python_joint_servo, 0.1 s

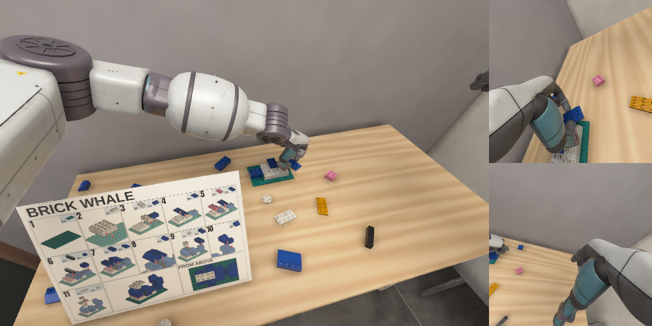R joints 90 69 -29 118 -109 95 -144, 655 -397 404, 0 0 -100, 100 0 0, 119, tips 21 -14 152, 30 130 154, 6 130 155. L joints 121 29 -110 101 52 -45 58, 758 -55 62, 2 0 -100, -83 56 -1, 13, tips 24 -34 134, 26 -79 136, 9 -55 79. Torso joints 402. Base. Head 11 46. Camera 226 15 593, 68 13 -72, 19 -98 0
right.servo_j([1.570, 1.205, -0.501, 2.059, -1.901, 1.662, -2.507])
right.gripper.move(0.119)
right.move_thumb(0.021, -0.014, 0.152)
right.move_index(0.030, 0.130, 0.154)
right.move_middle(0.006, 0.130, 0.155)
left.servo_j([2.103, 0.502, -1.928, 1.767, 0.915, -0.780, 1.006])
left.gripper.move(0.013)
left.move_thumb(0.024, -0.034, 0.134)
left.move_index(0.026, -0.079, 0.136)
left.move_middle(0.009, -0.055, 0.079)
torso.move(0.402)
base.move(0.000, 0.000, 0.000)
head.move(0.189, 0.807)

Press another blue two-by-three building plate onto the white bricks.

right.servo_j([1.571, 1.204, -0.502, 2.058, -1.902, 1.664, -2.508])
left.servo_j([2.149, 0.555, -1.991, 1.760, 1.154, -0.588, 0.603])
left.gripper.move(0.000)
left.move_thumb(0.025, -0.045, 0.129)
left.move_index(0.028, -0.069, 0.131)
left.move_middle(0.009, -0.056, 0.078)
head.move(0.186, 0.808)
